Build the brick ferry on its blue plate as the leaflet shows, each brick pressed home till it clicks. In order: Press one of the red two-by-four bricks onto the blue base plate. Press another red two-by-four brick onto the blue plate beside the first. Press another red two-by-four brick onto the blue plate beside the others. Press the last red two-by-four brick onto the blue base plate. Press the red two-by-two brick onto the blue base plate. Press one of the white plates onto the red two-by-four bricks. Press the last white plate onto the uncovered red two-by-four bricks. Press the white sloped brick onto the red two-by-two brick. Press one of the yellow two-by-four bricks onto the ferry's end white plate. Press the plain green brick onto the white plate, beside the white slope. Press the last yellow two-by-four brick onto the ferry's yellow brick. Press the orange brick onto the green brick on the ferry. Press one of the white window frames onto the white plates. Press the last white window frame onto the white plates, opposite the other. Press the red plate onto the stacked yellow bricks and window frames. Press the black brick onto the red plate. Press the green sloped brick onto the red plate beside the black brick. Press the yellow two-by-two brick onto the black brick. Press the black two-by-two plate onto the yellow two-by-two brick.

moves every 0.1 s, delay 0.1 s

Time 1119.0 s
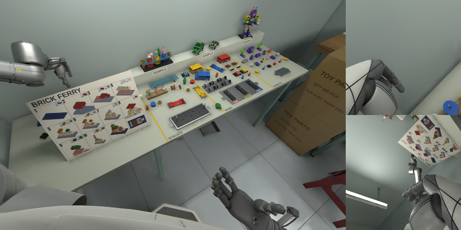C553 R540591267475405518425531558104t509490633i525612635m507613635r489613631e569620155 L374621398499600505529505404032t513484634i517418635m506453580r489456571e362526297

L519493504t499503500i499495500
Lt499504500i499493500r500500501
Lt500501500i500497500
L500499498
hold
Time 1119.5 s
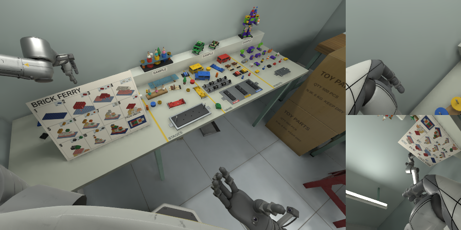C553 R540591267474405518425531558104t509490633i525612635m507613635r489613631e569620155 L379620399500600504529504404036t513485634i516414635m506453580r489456571e363526299

hold
B502497500
B509488500
B519476500
B527466500
B532459500
